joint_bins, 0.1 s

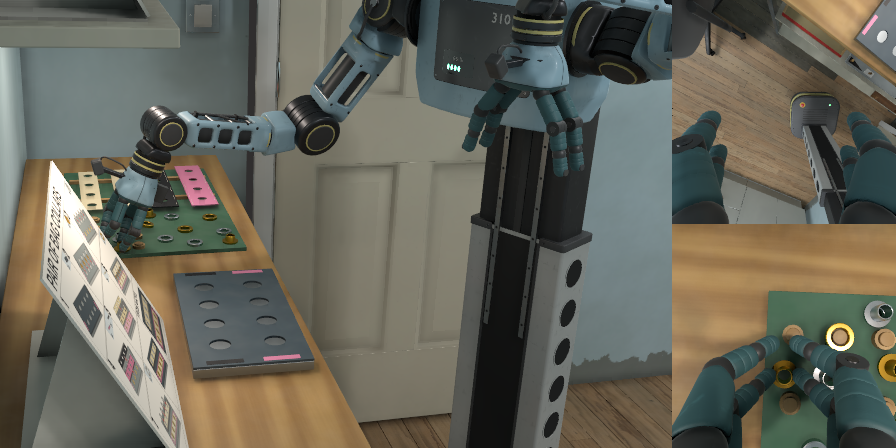R joints 14 25 8 81 16 -75 105, 536 -467 893, 38 -19 -91, -44 -90 0, 8, tips 19 -12 131, 19 13 131, -19 16 132, -19 -15 132. L joints 126 65 -110 109 109 -98 133, 431 289 1210, 0 0 -100, 0 -100 0, 112, tips 19 66 131, 19 -66 131, -19 -66 131, -19 66 131. Torso joints 816. Base. Camera 1382 870 1494, -69 -64 -34, -69 72 5

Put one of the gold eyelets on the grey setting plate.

128 128 128 133 128 123 129 0 128 129 128 128 127 128 128 128 128 128 128 128 128 128 128 128 128 128 128 255 128 128 128 128 128 128 128 128 128 128 128 128 128 128 128 128
